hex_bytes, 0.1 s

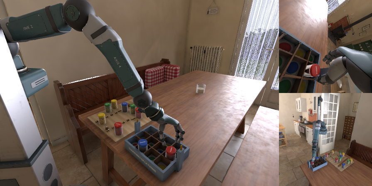R 129 438 491, 9 96 -28, 96 0 28, 51, tips 15 14 124, 24 80 126, 6 80 125. Base. Camera 1303, -1 39 92, 100 2 0

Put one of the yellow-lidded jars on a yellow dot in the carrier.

8B27D97327EA8347FF77B800800800800800800800800800800800800
